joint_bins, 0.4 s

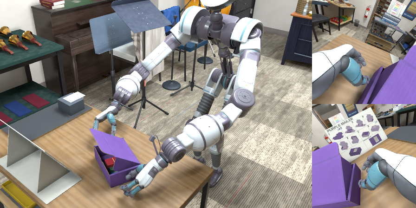R joints 67 26 -42 86 16 -50 101, 947 -79 873, 45 65 -61, 79 -61 -7, 40, tips 21 28 153, 30 88 155, 6 89 154. L joints 91 27 -65 43 76 -30 56, 1080 220 852, 29 -70 -66, -87 -48 13, 40, tips 22 -28 153, 30 -88 155, 6 -89 155. Torso joints 445. Base. Camera 1724 937 1841, -64 -56 -52, -67 74 2

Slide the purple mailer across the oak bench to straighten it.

138 129 113 113 150 146 92 86 128 128 128 128 128 128 128 128 128 128 128 128 128 128 128 128 87 128 128 128 128 128 128 128 128 128 128 128 128 128
